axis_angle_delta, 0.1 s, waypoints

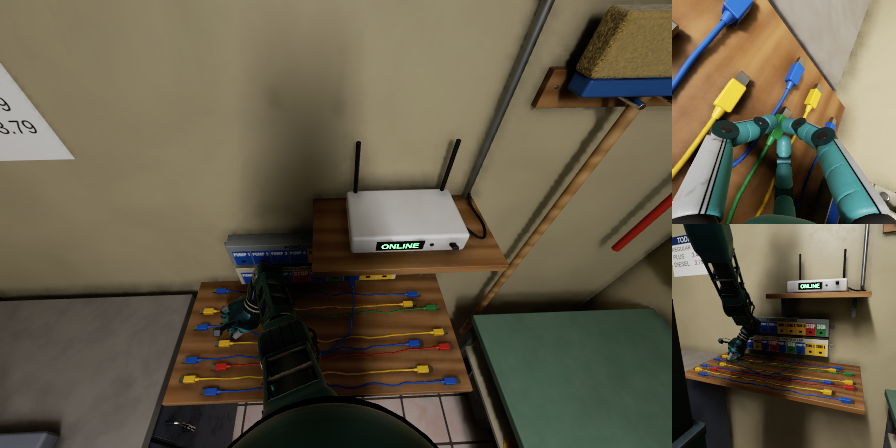R 498 305 913, 21 65 -73, 94 9 34, 12, tips 0 -18 152, 5 3 154, -17 10 152. Base. Camera 107 -4 1733, 69 -2 -73, -3 -100 0

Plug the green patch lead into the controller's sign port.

position: 0.0 0.0 -0.4; rotation: -0.11 0.23 -0.97 0.4; gripper: 0.0; thumb: 0.0 0.5 -0.2; index: -0.8 -0.5 -0.6; middle: 0.7 -0.4 -0.3
base: 0.0 0.0 0.0
